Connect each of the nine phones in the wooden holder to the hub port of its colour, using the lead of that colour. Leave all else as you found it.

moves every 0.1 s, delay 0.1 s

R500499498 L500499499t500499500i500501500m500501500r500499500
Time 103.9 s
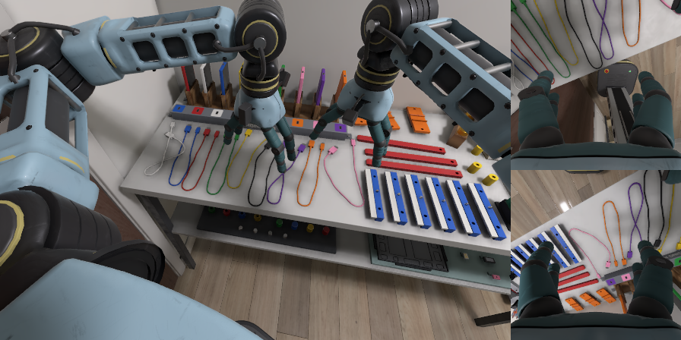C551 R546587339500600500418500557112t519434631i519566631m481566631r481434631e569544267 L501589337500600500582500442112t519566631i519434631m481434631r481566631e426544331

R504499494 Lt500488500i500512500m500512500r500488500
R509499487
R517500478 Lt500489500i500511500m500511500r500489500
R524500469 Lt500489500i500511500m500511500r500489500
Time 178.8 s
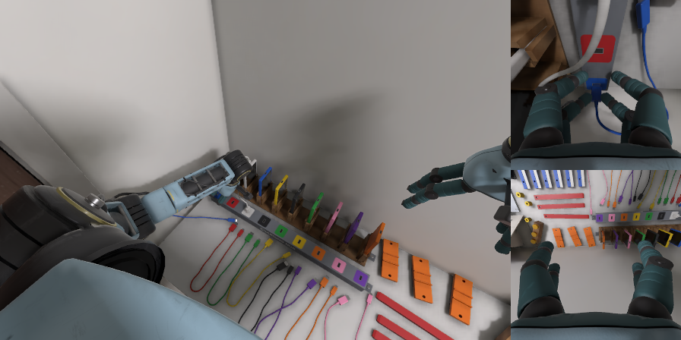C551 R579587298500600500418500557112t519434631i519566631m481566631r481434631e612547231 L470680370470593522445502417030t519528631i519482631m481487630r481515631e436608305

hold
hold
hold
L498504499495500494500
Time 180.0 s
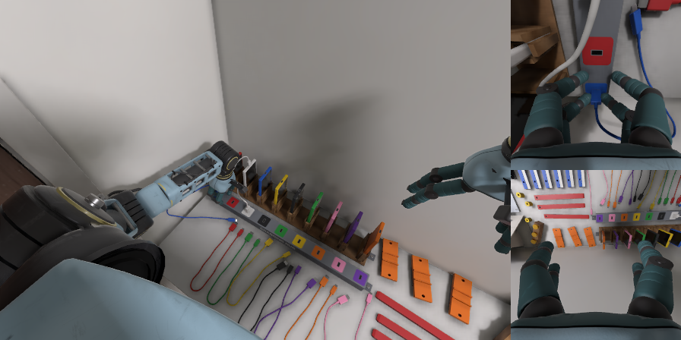C551 R579587298500600500418500558112t519434631i519566631m481566631r481434631e612547231 L470681371487599509445500416030t519528631i519482632m481487630r481514631e434607306

Li500500499
Li500500498
hold
Li500501499
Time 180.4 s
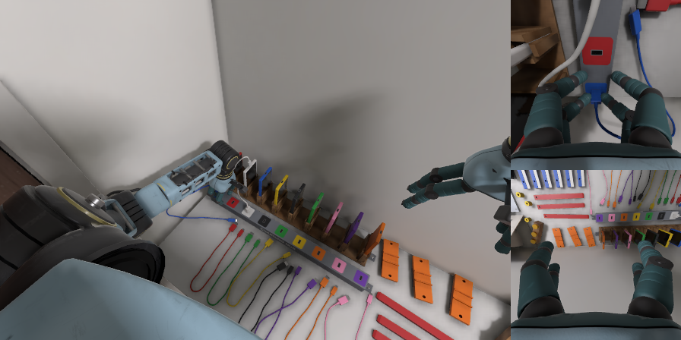C551 R579587298500600500418500557112t519434631i519566631m481566631r481434631e612547230 L470681370487599509445500416031t519528631i519481631m481486630r481514631e433607306

Lm500494500r500506500
L499500499m500494499r500507500
Lr500506499
Li500500501m500494499r500505500
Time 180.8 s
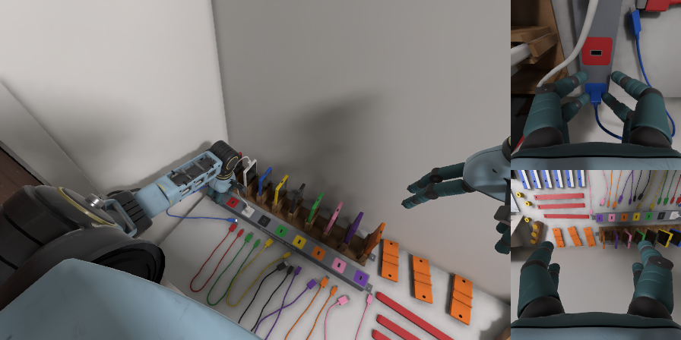C551 R579587298500600500418500557112t519434631i519566631m481566631r481434631e612547230 L470681370487599508445500416030t519528631i519482630m481482630r481520631e433607305

Lm500498501r500501500
Lr500499500
Lr500498501
Lm500501501
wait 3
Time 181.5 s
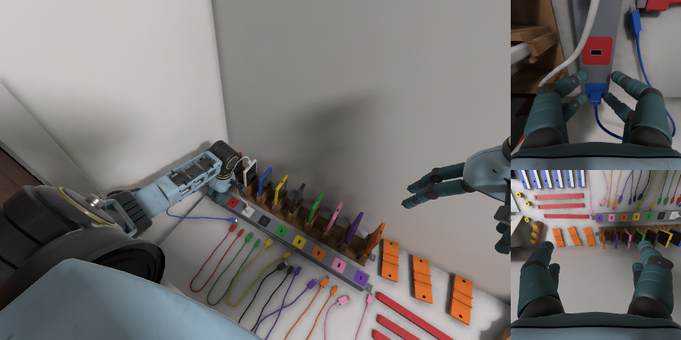C551 R579587298500600500418500557112t519434631i519566631m481566631r481434631e612547230 L470681370487599508445500416030t519528631i519482631m481480631r481519631e433607305

L501489498499500499500t500495500i500499500m500501500
L502478495497498499500
L503468486494495496500t500495500
L502465473492492493500t500495500
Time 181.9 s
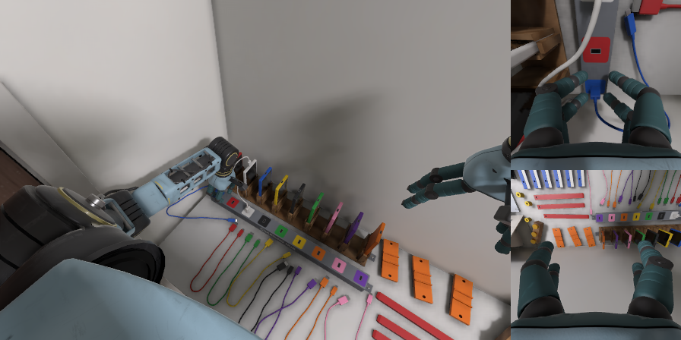C551 R579587298500600500418500557112t519434631i519566631m481566631r481434631e612547230 L471675368489599505447498415026t519524631i519481631m481481631r481519631e431606305

L501470457490488489500t500499500i500503499m500502500r500498499
L499478445488485485500t500496499i500509498m500507498r500492498
L497487440488482481500t500498500i500499500m500499500r500500499
L497493443489480478500m500498500r500502500
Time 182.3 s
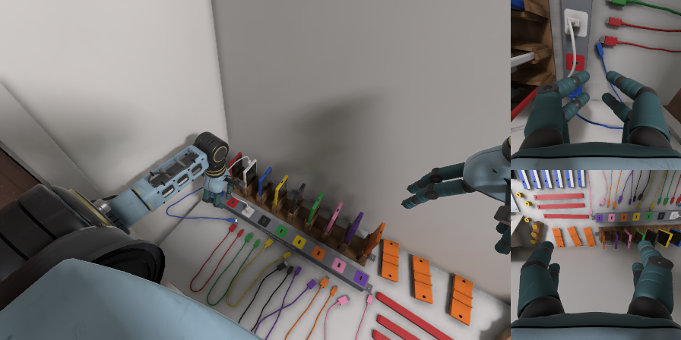C551 R579587298500600500418500557112t519434631i519566631m481566631r481434631e612547230 L471666351506599492461495408018t519520631i519486630m481484630r481515630e421608295

L499499455491478476500
L501503470494478474500
L503508487497478473500i500499500
L504512500500478473500
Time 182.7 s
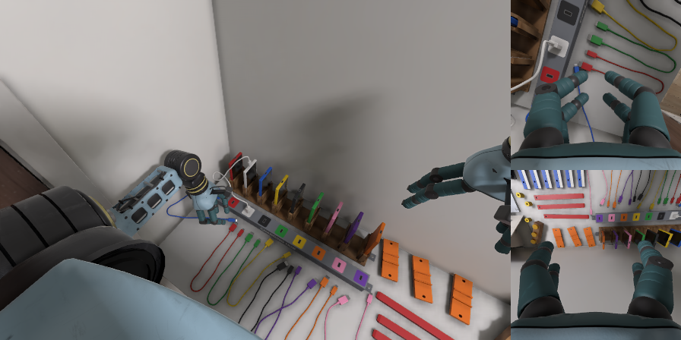C551 R579587298500600500418500557112t519434631i519566631m481566631r481434631e612547231 L472667340539592490485496401022t519519631i519481631m481481631r481519631e417610277

L506516510503478472500
L507518515506479472500
L507521518507479472500
L506522518508480473500
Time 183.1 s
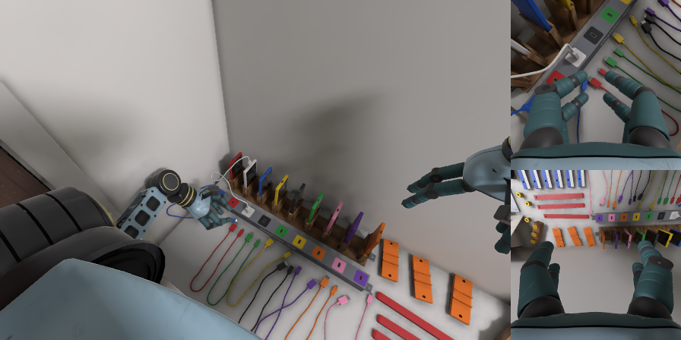C551 R579587298500600500418500557112t519434631i519566631m481566631r481434631e612547231 L475673345568573508510501401022t519519631i519481631m481481631r481519631e424614268

L504523514507483476500
L503523510505486479500
L501520506503490483500
L500515504501493488500
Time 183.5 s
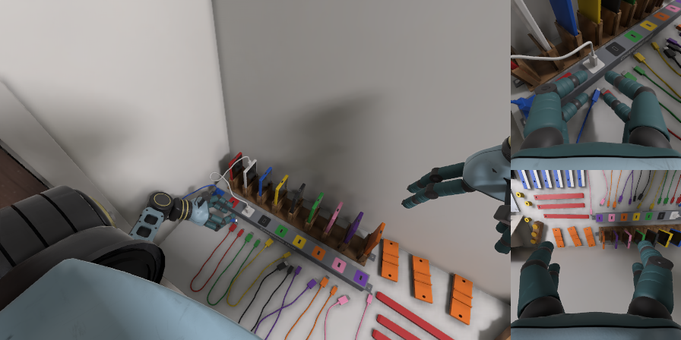C551 R579587298500600500418500557112t519434631i519566631m481566631r481434631e612547231 L477680350583551525529501404022t519519631i519481631m481481631r481519631e433618268

L500508501500496493500
hold
hold
hold
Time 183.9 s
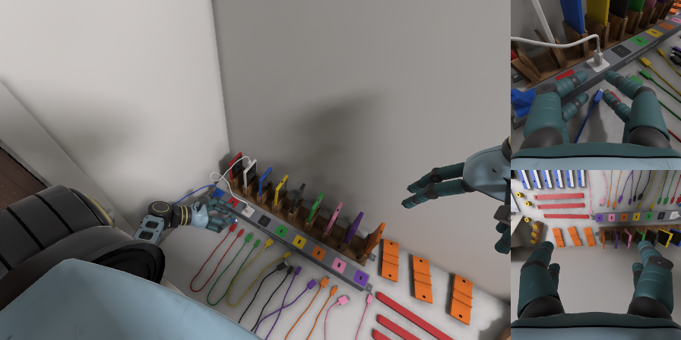C551 R579587298500600500418500557112t519434631i519566631m481566631r481434631e612547231 L477682350585545528532499405022t519519631i519481631m481481631r481519631e435619269

L499501499501498499500i500501500
L497502498501495498500t500496499i500506498m500505499r500495499
L494503498502493496500t500499500i500501500m500499500r500501500
L493504498503492494500t500496499i500506498m500506499r500495499
L494508498503491494500t500501501i500498501m500499501r500501501
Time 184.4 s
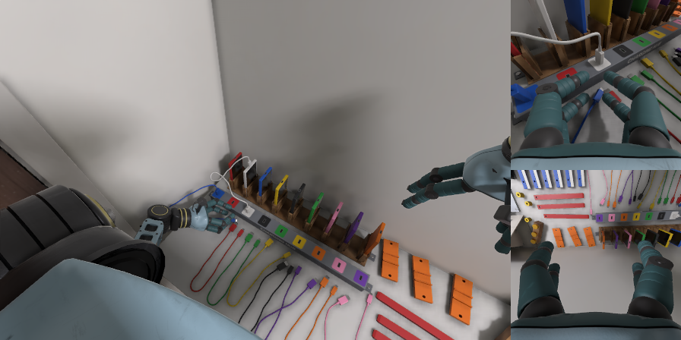C551 R579587298500600500418500557112t519434631i519566631m481566631r481434631e612547231 L475683350584542534537500407017t519517631i519484630m481482630r481518630e436619267

L497511497502491495500
L502510498502499497500
L506506498501508499500
L507503499500510500500
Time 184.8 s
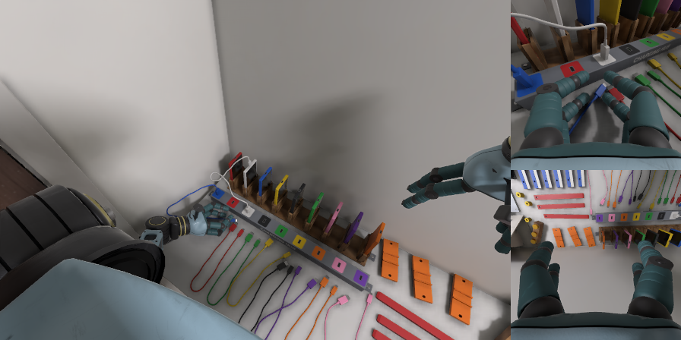C551 R579587298500600500418500557112t519434631i519566631m481566631r481434631e612547231 L475686350584536540543500410019t519518631i519483631m481482631r481518631e439620270

L506501499500508500500
L505500498
L504500498
hold
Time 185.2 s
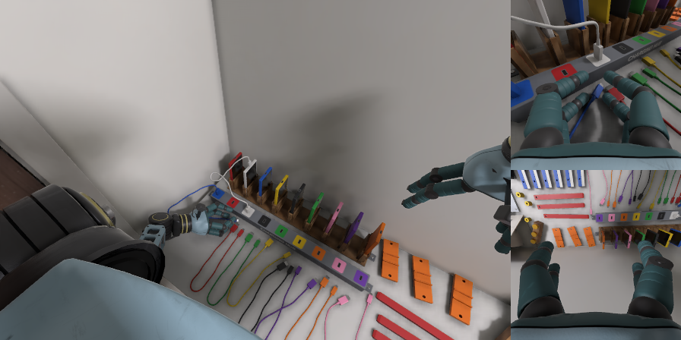C551 R579587298500600500418500557112t519434631i519566631m481566631r481434631e612547231 L477687350588536532535500406019t519518631i519482631m481482631r481518631e439619273

hold
L501500499
hold
hold
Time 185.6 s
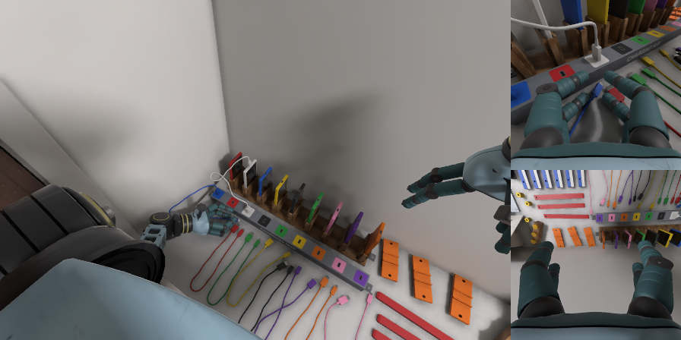C551 R579587298500600500418500557112t519434631i519566631m481566631r481434631e612547231 L478687350588536532535500406019t519518631i519482631m481482631r481518631e439619273

hold
hold
hold
hold
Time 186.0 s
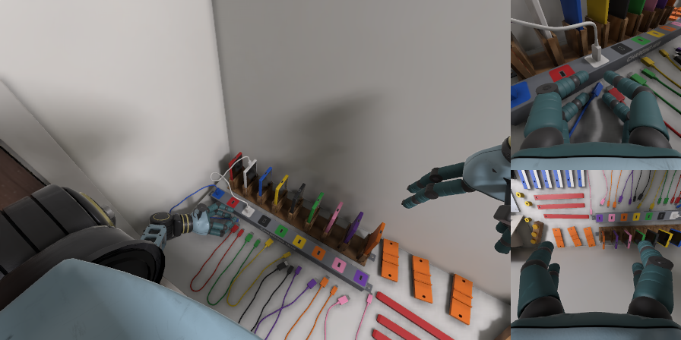C551 R579587298500600500418500557112t519434631i519566631m481566631r481434631e612547231 L478687350588536532535500406019t519518631i519482631m481482631r481518631e439619273

Lm500500499
hold
L500500499
Li500499500r500502500
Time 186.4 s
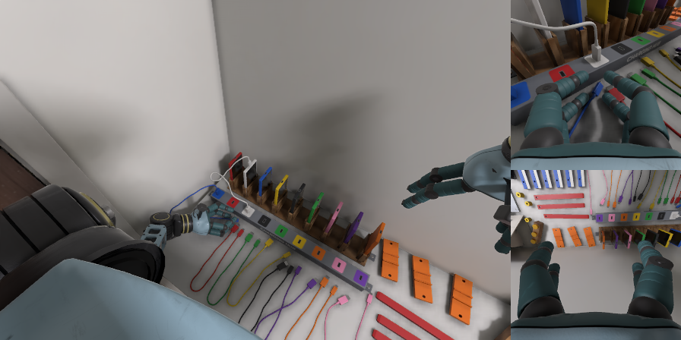C551 R579587298500600500418500557112t519434631i519566631m481566631r481434631e612547231 L478687350588536532535500406019t519518631i519482631m481482631r481518631e439619273

L500497499
L501496500m500500501
L504495501500502500500r500501500
L506497502500504500500
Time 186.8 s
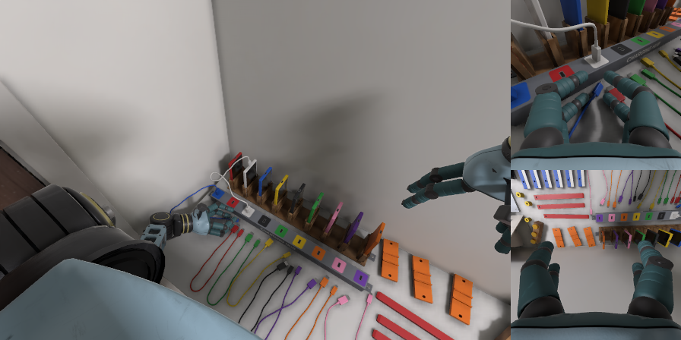C551 R579587298500600500418500557112t519434631i519566631m481566631r481434631e612547231 L478686350588536532534500406020t519518631i519481631m481482631r481519631e438619272

L506499502500504500500
L505502502500503500500
L504503501
L502503500
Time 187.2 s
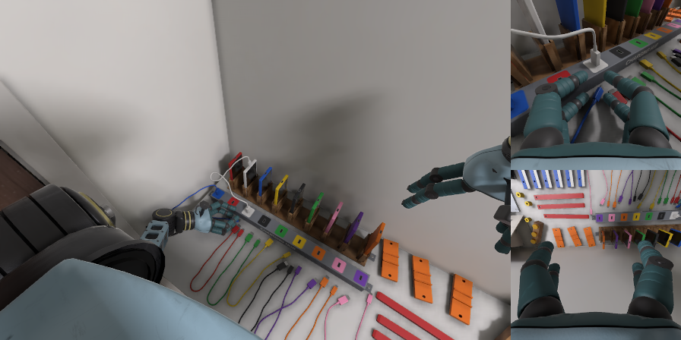C551 R579587298500600500418500557112t519434631i519566631m481566631r481434631e612547231 L480686351589536528530500405020t519518631i519481631m481482631r481519631e439619275

L500502499
hold
Lm500499500
Lr500499500
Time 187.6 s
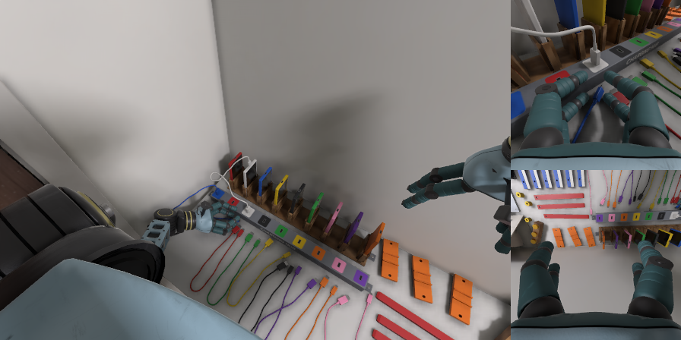C551 R579587298500600500418500557112t519434631i519566631m481566631r481434631e612547231 L481687351589536528530500405020t519518631i519481631m481482631r481519631e439619276

hold
hold
hold
hold
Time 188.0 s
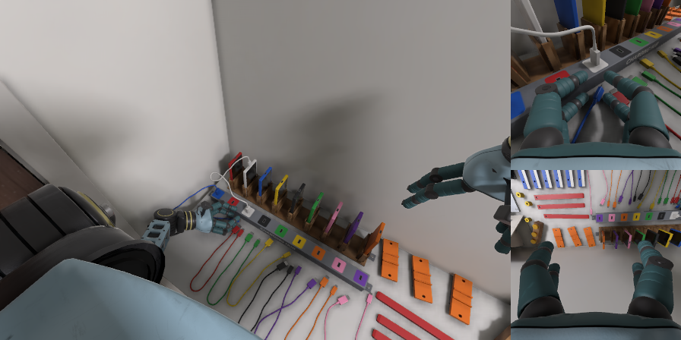C551 R579587298500600500418500558112t519434631i519566631m481566631r481434631e612547231 L481687351589536528530500405020t519518631i519481631m481481631r481519631e439619276

hold
hold
hold
hold
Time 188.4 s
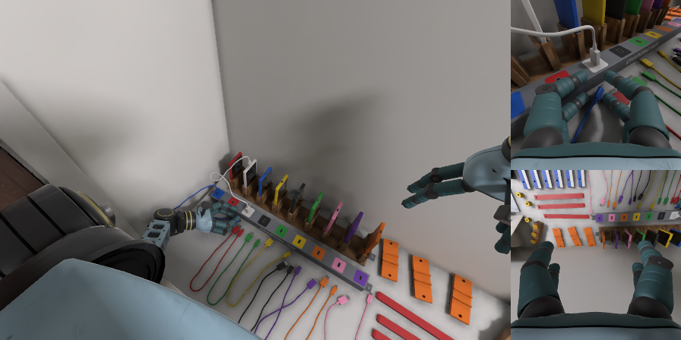C551 R579587298500600500418500557112t519434631i519566631m481566631r481434631e612547231 L481687351589536528530500405020t519518631i519481631m481481631r481519631e439619276

L500500499t500494500i500506500m500505500r500495501
Lr500495500
L500499499t500494500m500506500r500495500
Lt500494500i500506500m500506500r500494500
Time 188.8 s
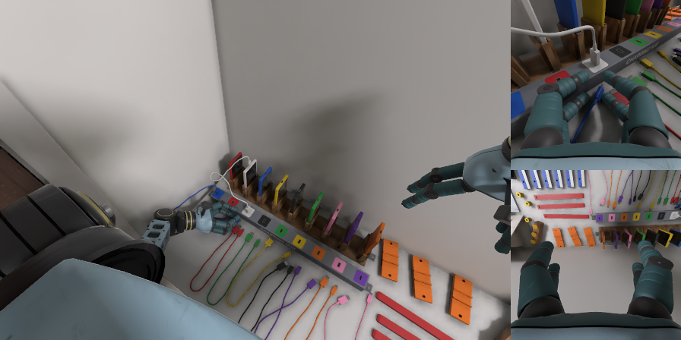C551 R579587298500600500418500557112t519434631i519566631m481566631r481434631e612547231 L481687351589536528530500405011t519513632i519486631m481484631r481516632e439619276

Lt500494500i500506500m500506500r500494500
L500500499t500494500i500506500m500506500r500494500
Lt500495499i500506499m500502499r500498499
Lm500505498r500494498
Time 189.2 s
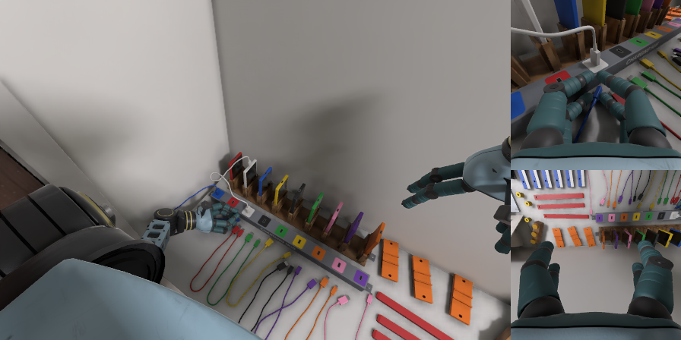C551 R579587298500600500418500557112t519434631i519566631m481566631r481434631e612547231 L481687351589536528530500405000t519507632i519492631m481489632r481512632e439619276

Lt500491495i500513493m500515492r500484492
Lt500497498i500505497m500508497r500492497
Li500503498m500505498r500494498
hold
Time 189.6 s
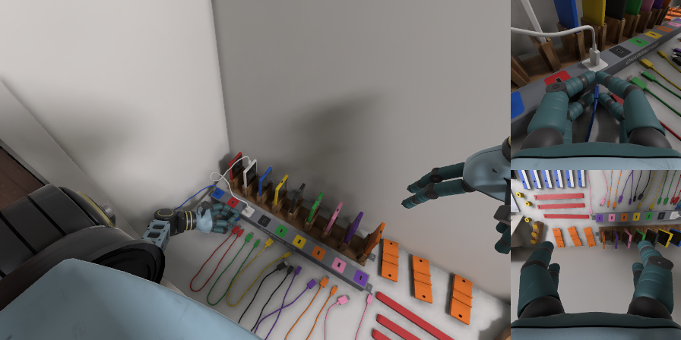C551 R579587298500600500418500557112t519434631i519566631m481566631r481434631e612547231 L481687351589536528530500405000t519505631i519493631m481491630r481510631e439619276

Lt500498499
Lt500510500i500493500m500509495r500491496
Lt500511500i500494499m500512494r500488494
Lt500512501i500493500
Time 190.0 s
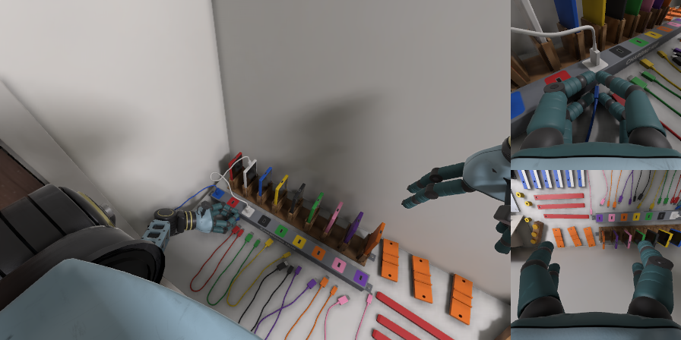C551 R579587298500600500418500557112t519434631i519566631m481566631r481434631e612547231 L481687351589536528530500405007t519512630i519489630m481491630r481511631e439619276

Lt500511501i500492501
Li500491501m500511496
Li500492501
hold
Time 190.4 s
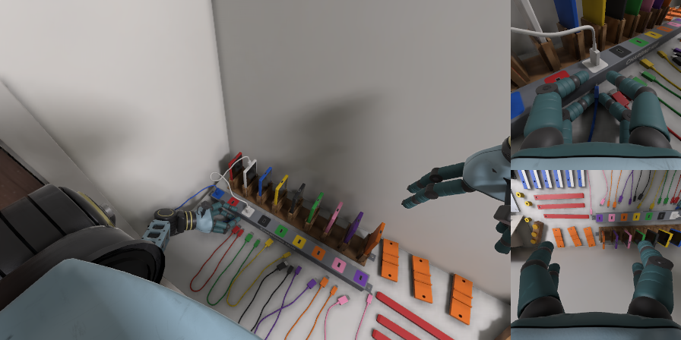C551 R579587298500600500418500557112t519434631i519566631m481566631r481434631e612547231 L481687351589536528530500405026t519523631i519480631m481492630r481511631e439619276

hold
hold
hold
L498490496501501503500
L498479493501503506500
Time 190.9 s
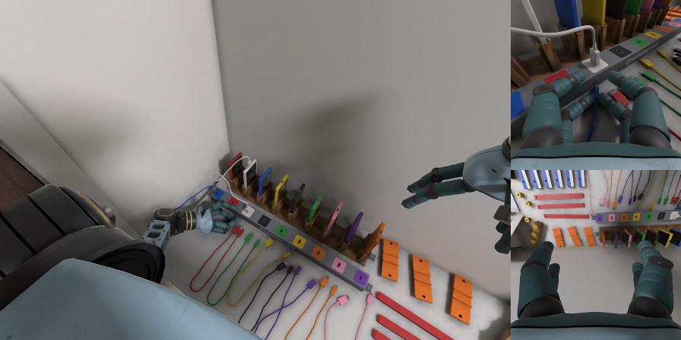C551 R579587298500600500418500557112t519434631i519566631m481566631r481434631e612547231 L481686350589537528530500405029t519523632i519478631m481492630r481511631e439619275

L502464491504505511500
L508453490507507515500
L517445494512508520500
L525441498517509523500
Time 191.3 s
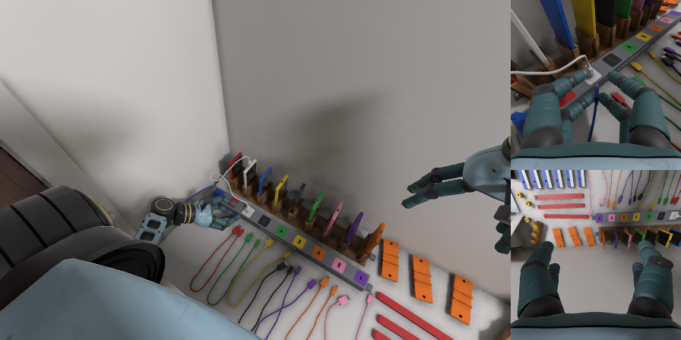C551 R579587298500600500418500557112t519434631i519566631m481566631r481434631e612547231 L483672348583551525522512403029t519523632i519478631m481492630r481511631e432617263

L530440502521508524500
L532442504523507523500e495497494
L533443505525506522500e503500499
L533443507526506521500e508503505
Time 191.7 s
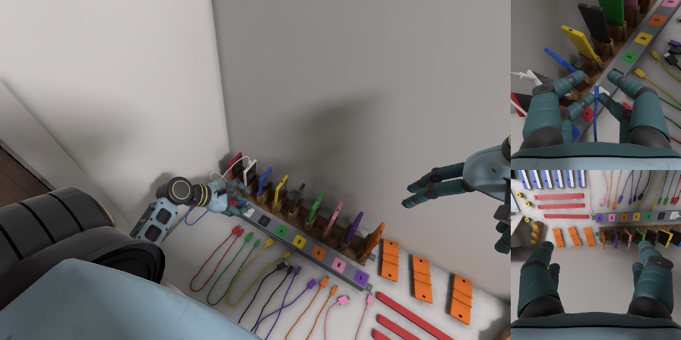C551 R579587298500600500418500557112t519434631i519566631m481566631r481434631e612547231 L493652349567566533505541409029t519523632i519478631m481492630r481511631e429616259

L533442509526508520500
L532444511524511518500
L528448513520518516500
L524454515514524514500
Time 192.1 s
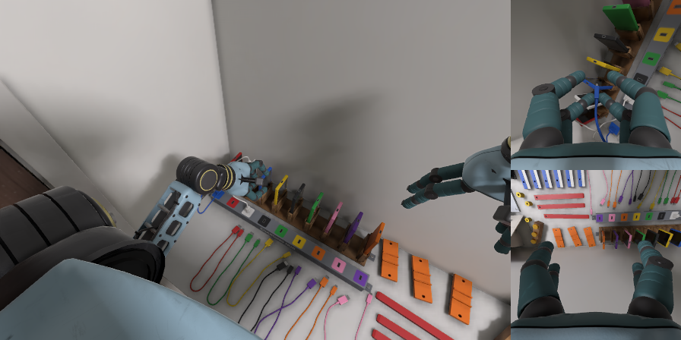C551 R579587298500600500418500557112t519434631i519566631m481566631r481434631e612547231 L504633354557569545481565426029t519523632i519478631m481492630r481511631e432618268

L517464515507529513500
L512473514502531513500
L506480513499532513500
L503485512497532513500e507478560
